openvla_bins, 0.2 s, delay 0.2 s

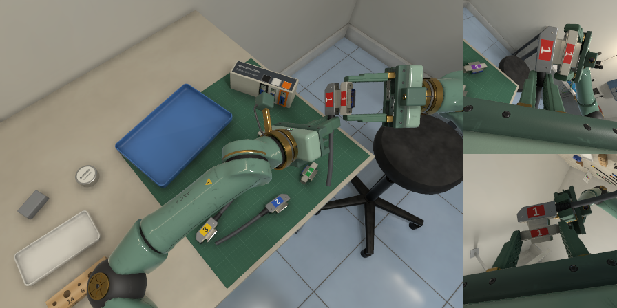R 222 -102 581, -100 4 -7, 3 99 15, 59. L 189 -60 609, 79 -37 48, 57 16 -81, 12. Camera 1526, -2 -46 -89

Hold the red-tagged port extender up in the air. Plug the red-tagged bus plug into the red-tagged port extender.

128 128 128 128 128 128 113 128 128 129 128 128 127 0
